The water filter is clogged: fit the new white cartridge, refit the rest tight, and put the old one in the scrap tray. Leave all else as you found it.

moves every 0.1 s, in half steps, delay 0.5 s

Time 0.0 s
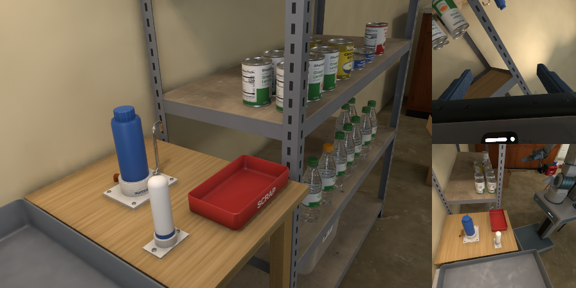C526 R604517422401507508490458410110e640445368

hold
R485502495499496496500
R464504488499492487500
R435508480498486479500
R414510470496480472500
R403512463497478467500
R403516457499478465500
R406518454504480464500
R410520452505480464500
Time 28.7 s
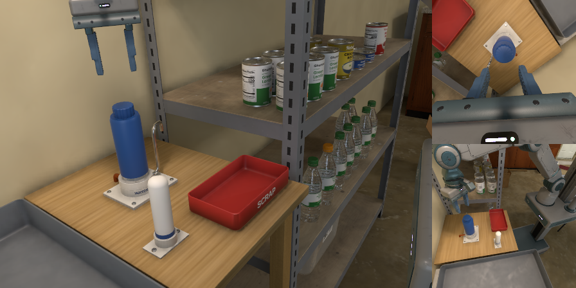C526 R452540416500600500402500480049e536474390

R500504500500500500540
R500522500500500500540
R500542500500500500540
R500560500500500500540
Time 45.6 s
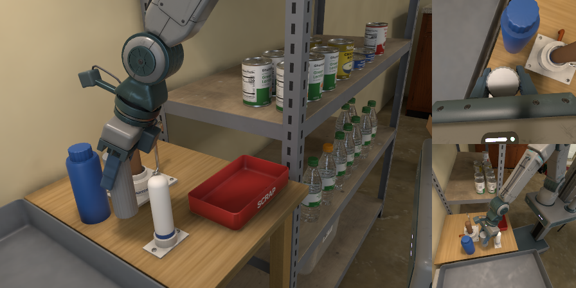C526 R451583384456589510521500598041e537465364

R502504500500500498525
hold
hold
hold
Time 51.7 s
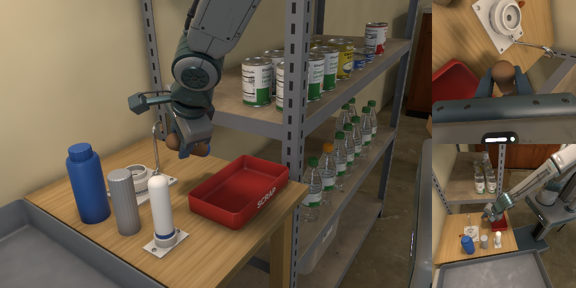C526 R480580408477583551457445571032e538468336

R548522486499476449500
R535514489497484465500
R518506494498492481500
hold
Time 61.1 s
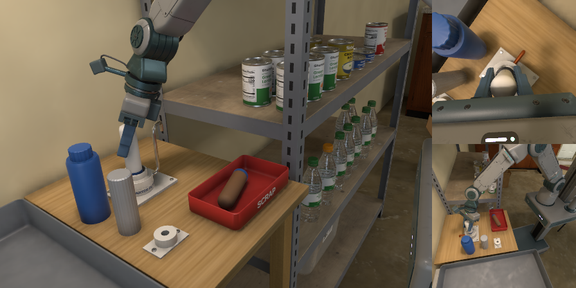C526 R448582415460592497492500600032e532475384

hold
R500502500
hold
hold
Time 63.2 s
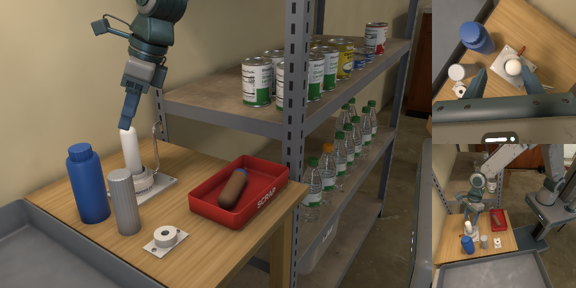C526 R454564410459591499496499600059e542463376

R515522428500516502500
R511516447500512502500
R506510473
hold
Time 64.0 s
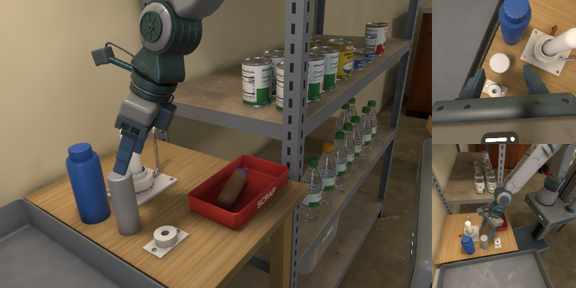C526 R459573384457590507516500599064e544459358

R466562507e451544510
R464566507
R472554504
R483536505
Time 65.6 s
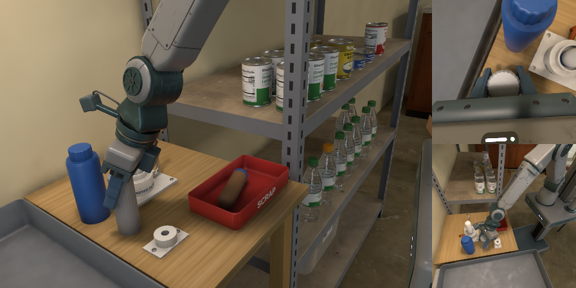C526 R450590384457590507517500599041e531472361

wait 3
R500476500
R500448500
R500420500
R500406502
R499398514
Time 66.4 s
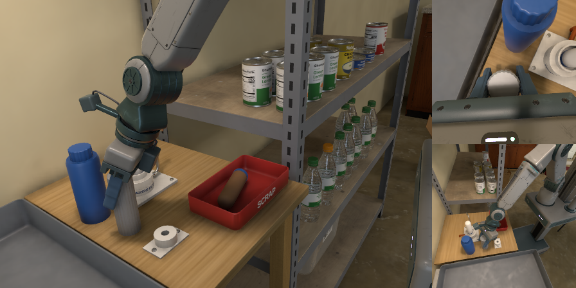C526 R450590384457590507517500599041e531472361

R498400528
R496410548500498500500
R495422564500496500500
R493434580500496500500
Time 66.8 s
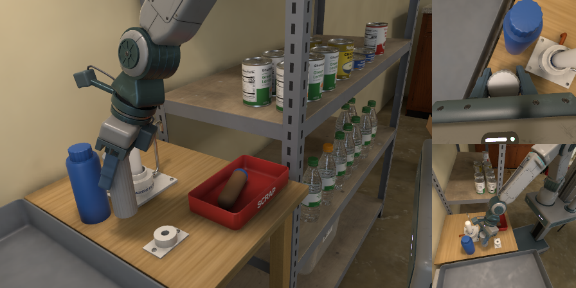C526 R450577384457590507516500599041e535467358

R492444586500496500500e498500536
R492454576500496500500e495504532
R493466560e496506528
R496478548500498500500e495508523
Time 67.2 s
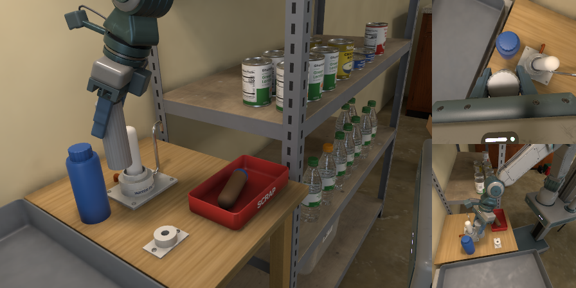C526 R450557391457590507515500599041e544460357

R498488538
R499506526
R499522516
R500534508
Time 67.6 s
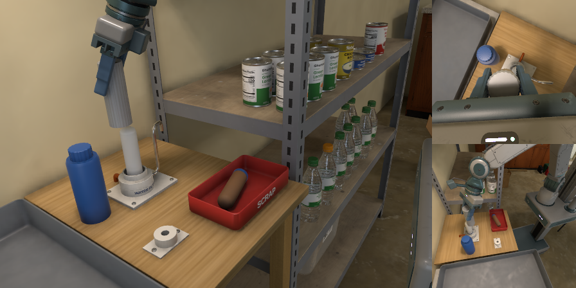C526 R448547407457590506513500599041e544459364

R500542502
R500560500
R502580500
R502594500
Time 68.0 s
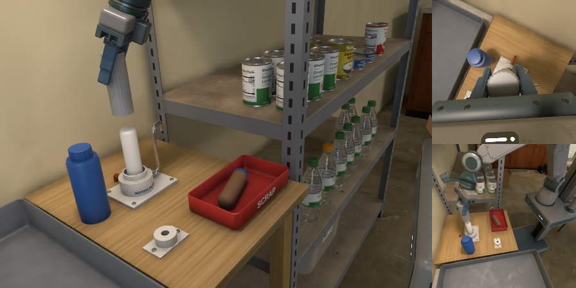C526 R448544415457590505512500599041e543461369

R500592500
R502576500
R502552498
R502526498
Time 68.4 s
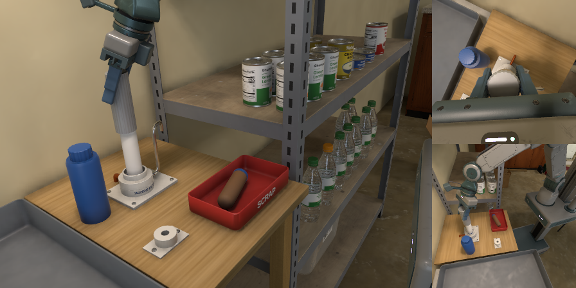C526 R448556416457590505512500599041e540464371

hold
R500498500500498500500
R500498500
hold
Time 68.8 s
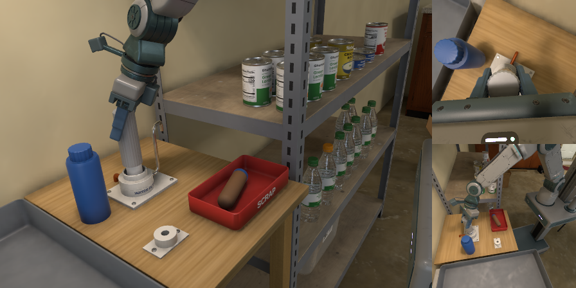C526 R448574416457590505512500599041e535470375

hold
hold
R500500502
R500508502
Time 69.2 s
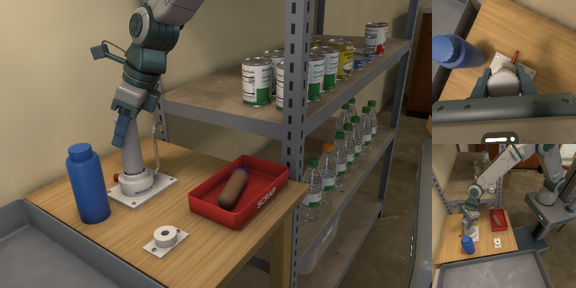C526 R448576416457590505511500599041e534471377

R500516500
R500520498
R500518500e492508500
R502516500e492508498
R500506502
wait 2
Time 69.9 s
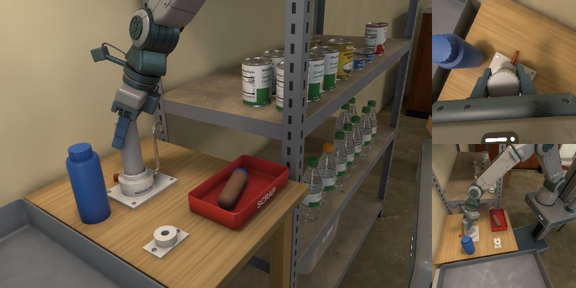C526 R448578416457590505511500599041e533472377

R500502500500500500521
hold
hold
hold
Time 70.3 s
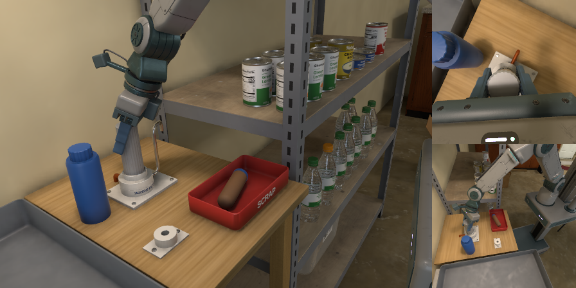C526 R448580416457590505511500599041e532473377

hold
hold
R504478499
R509456498
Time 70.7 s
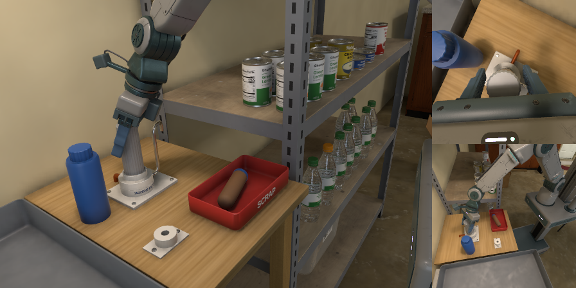C526 R448580416457590505511500599062e532473378

R513438497
R511434494499502496504
R501448484498502489500
R487466473497504483507
R469486461495506474500
R458498448492508468508
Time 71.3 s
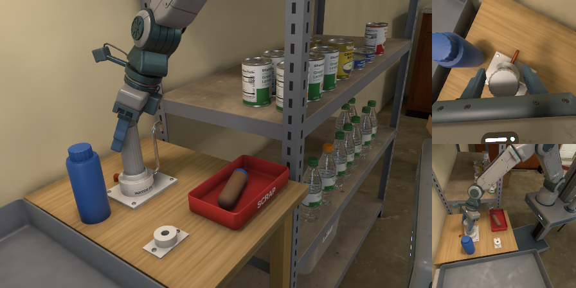C526 R448576416457590505511500599062e534470376

R449506440494510462500
R448506438494510460504
R458506448495508466500
R471504463497506477500
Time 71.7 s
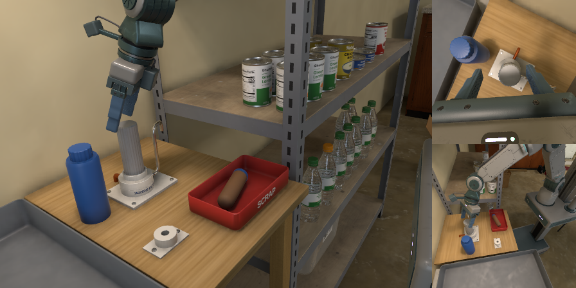C526 R450565414461592505512500599073e536467370

R487500483498502489500
hold
R500500500
hold
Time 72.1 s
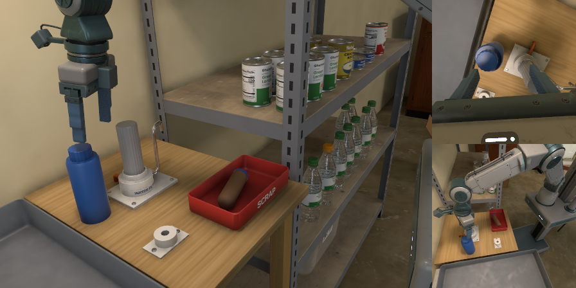C526 R439565400489599502520501598085e522483363

R500504500
R500520500
R500542500
R500564500
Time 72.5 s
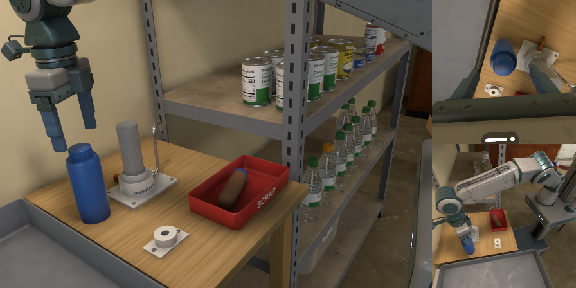C526 R435565395500600501522500598085e516493364

R500570500
R500556500
R500538500
R500518500500500500500
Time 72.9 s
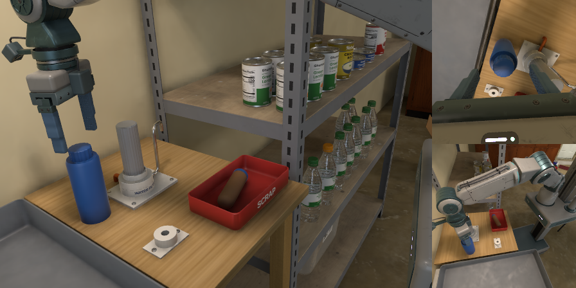C526 R435567395499600500522500598085e516493364

R500508500e495508493
R500502500
hold
hold
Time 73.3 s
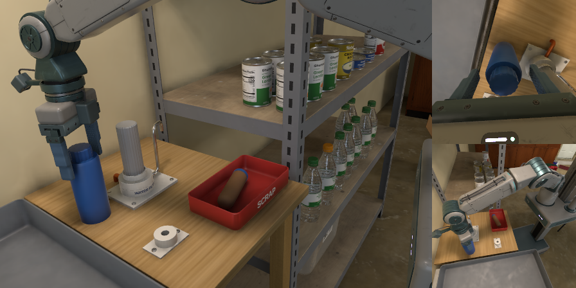C526 R435580395500600500522500598085e514498364

R500498500500500500460
R500500500500500500460
R500500500500500500460
R502500500500500500490
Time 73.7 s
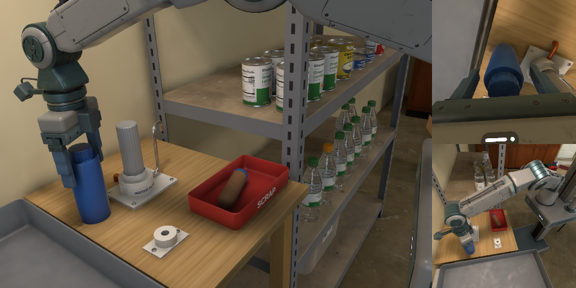C526 R435583395500600500522500598085e513499363

R502500500500500500490
R500500500500500500490
hold
hold
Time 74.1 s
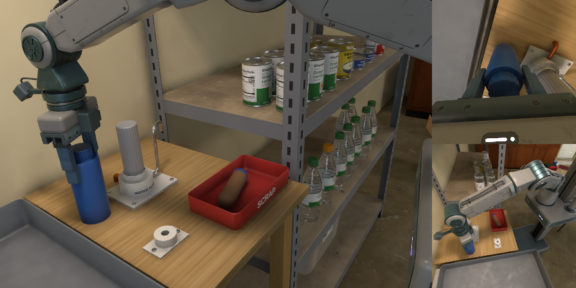C526 R435583395500600500522500598059e513499363

hold
hold
hold
R500476500500480500500
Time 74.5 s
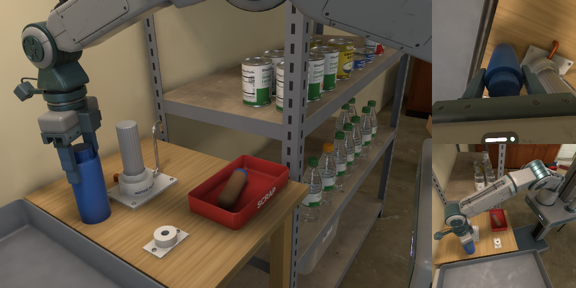C526 R435583395500600500522500598059e513499363

R500448500500460500500
R500418502500438500500
R500402502498424500500
R502394502498416500500
R507394506500412500500
R515400517500408500500
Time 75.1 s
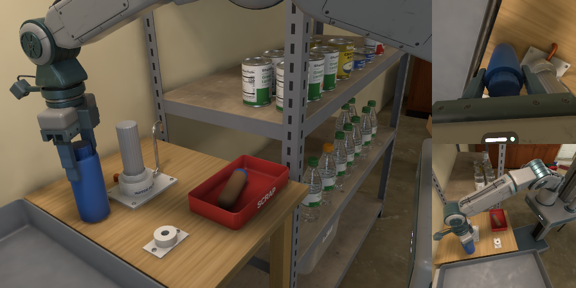C526 R435580395500600500512500599059e513499364

R526408532500408500500
R539422547498408500500
R550434555498412500500e537456528
R546452553500428500500
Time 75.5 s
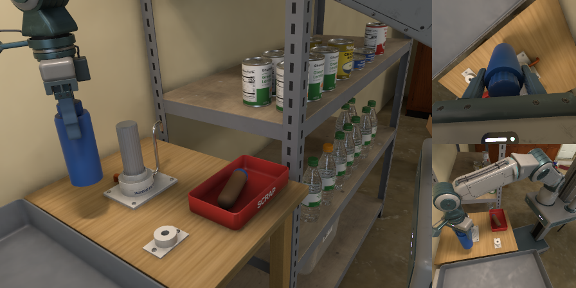C526 R435559396500600500457500590059e517491367

R536468542500446500500
R528478532500458500500
R525482528500464500500
R521494525500462500500
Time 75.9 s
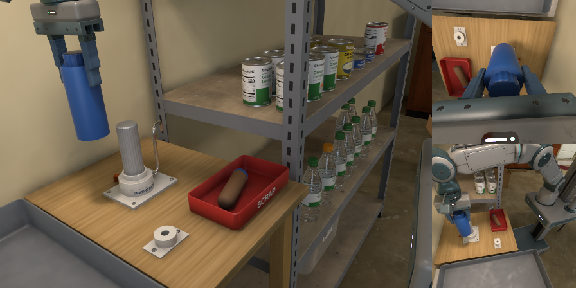C526 R442540403500600500410500543059e523482373

R518508520500456500500
R512524513498458500500
R505534505500464500500
R502538502500466500500
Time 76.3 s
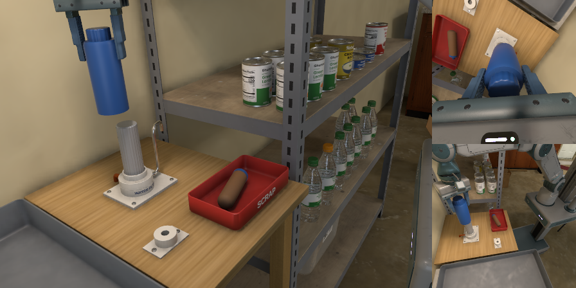C526 R449534412500600500400500505059e530476378

R500544500500464500500
R500562500500450500500
R500580500500434500500
R500594500498426500500e491518514
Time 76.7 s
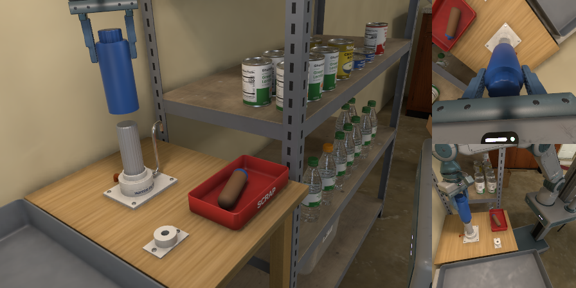C526 R452536416500600500403500475059e533473381

R502594500498428502500e491520523
R502576498500450502500e496518528
R502550498500476500500e501514527
R500524498e501510516
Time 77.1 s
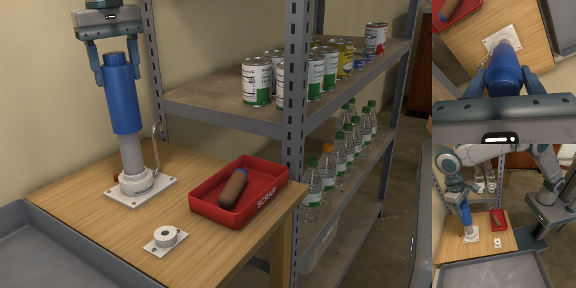C526 R452548416500600500417500444059e532474382

hold
hold
hold
hold
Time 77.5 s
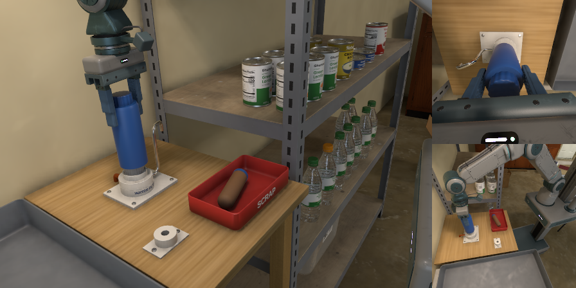C526 R452565416500600500447500415059e531479387

R498500502
R498502502
R498506502
R500506500
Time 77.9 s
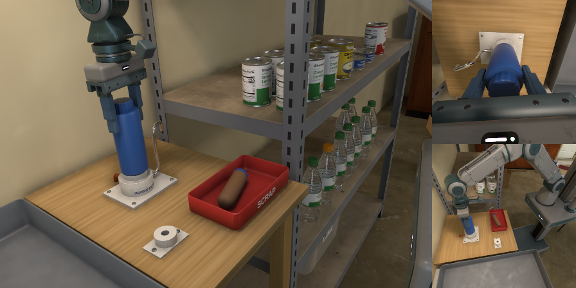C526 R452568416501600500449500414059e530480389

R500508500
R500510500
R500508500
hold
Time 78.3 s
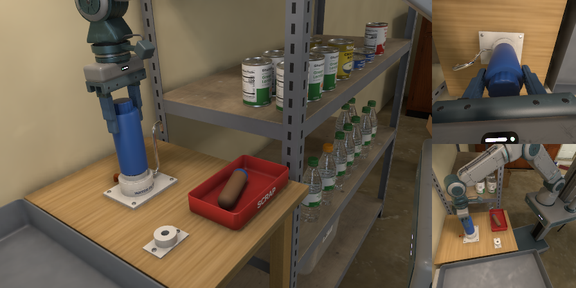C526 R452569416501600500449500414059e530481389

hold
R498504502502544502500
R498504502502588500500
R498504502502608500500
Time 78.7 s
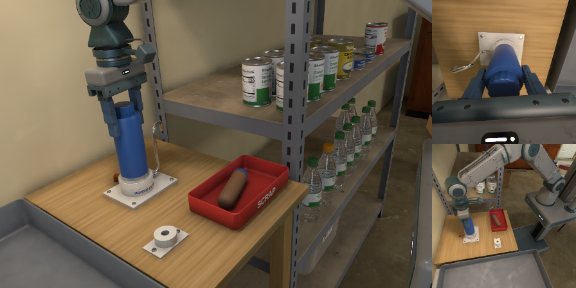C526 R452570416501600500449500414059e530481390

R498504502502610500500
R498504502502610500500e486502468
R499504504502608498500
R499504504502610498500
R499504504502610498500
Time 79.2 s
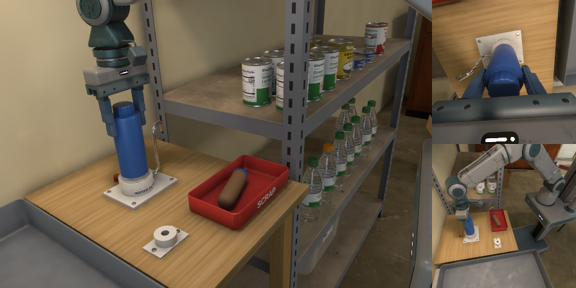C526 R452570416501600499425500433059e529481388

R500504502503610496500
R500504502503610496500
R502504502503610496500
R502504502501610496500e482514468
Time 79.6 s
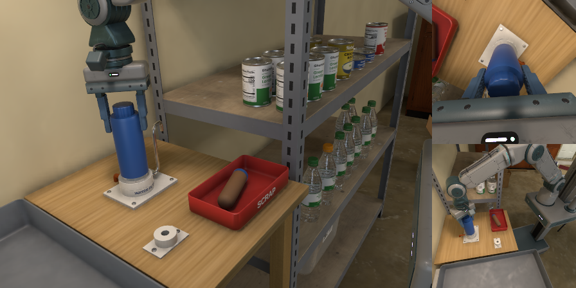C526 R452571415499600499400500507059e527481382

R502504502501610496500
R502504502501610496500
R502504502500610498500
R502504500500608498500
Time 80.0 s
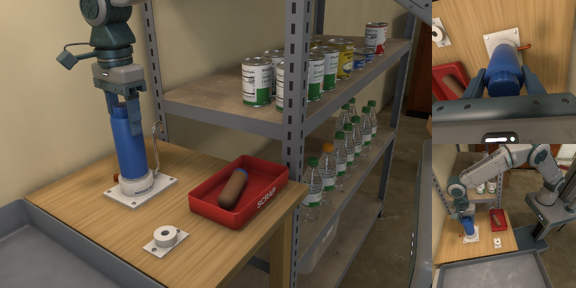C526 R452571415499600499429500570059e525481377

R502504500500608498500
R502504500500610498500
R502502500500610498500e483520476
R502502500498610498500
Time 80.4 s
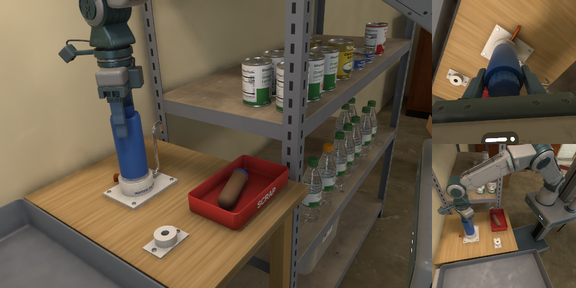C526 R452571416499600500501500600059e523483371

R502502500500610498500
R500502500500610498500
R500502500500608498500
R500502500500608498500e486524481
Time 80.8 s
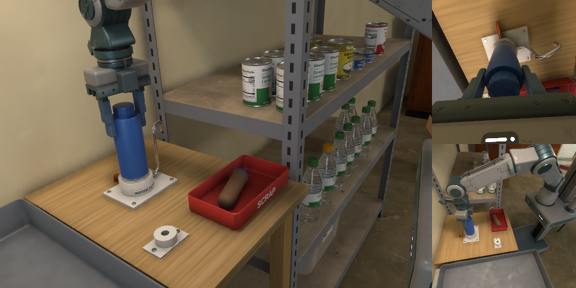C526 R452571416499600500579501562058e521485367

R500502500500608498500
R500502500500608498500
R500502500500608498500
R500502502500608498500e489526485
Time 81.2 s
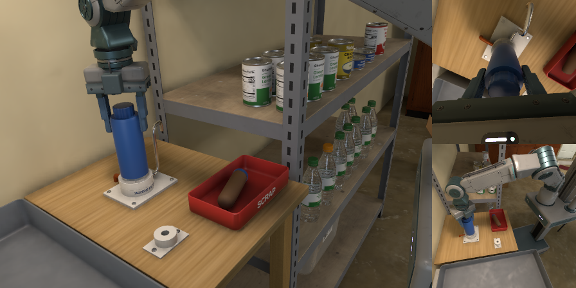C526 R452571416499600500600501496059e518489362

R500502502500608498500
R500502502500608498500
R500502502500608500500
R500502502500602500500e490522488
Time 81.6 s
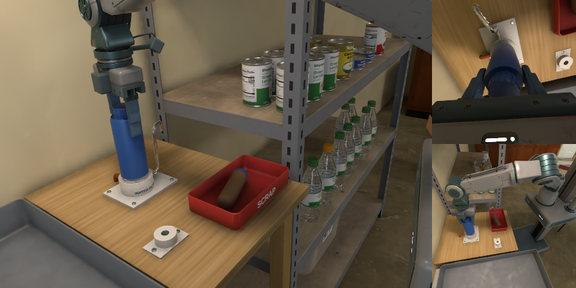C526 R452571415499600500558501419058e516493358

R500502502500564500500
R500502502500524500500
hold
hold
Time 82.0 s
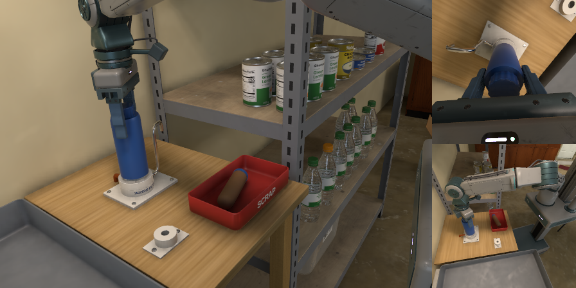C526 R452571415500600500482500402058e514497355

R500502502500498500513
hold
hold
hold
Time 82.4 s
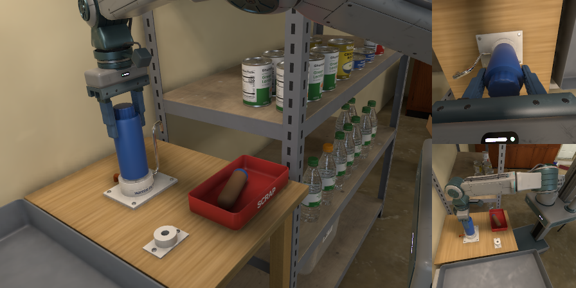C526 R452571415500600500438500421058e513500353

R500500500500492500500
R500500500500456500500
R500498500500416500500
R502498500498396500500e506486511
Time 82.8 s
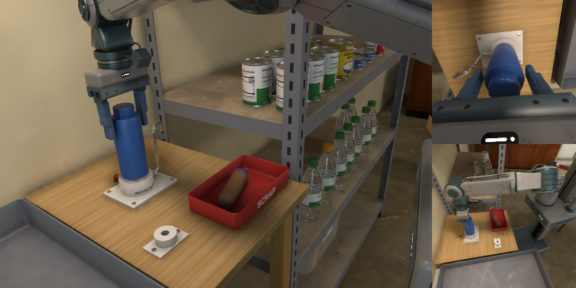C526 R452572415500600500438500421071e513500353

R502500500498392500500
R500500500500392500500
R500498500500392500500
R502500500500392500500
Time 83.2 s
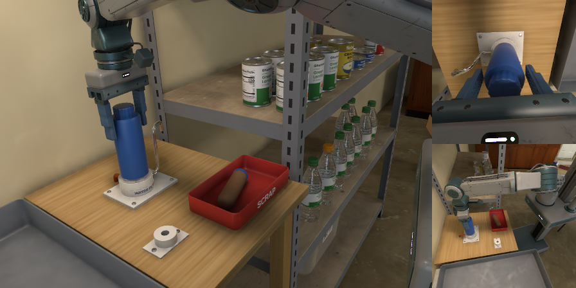C526 R452572416500600500449500414071e513499354

R500500500498392500500
R500500500498392500500e507486516
R500498502500392500500
R500500500500392500500
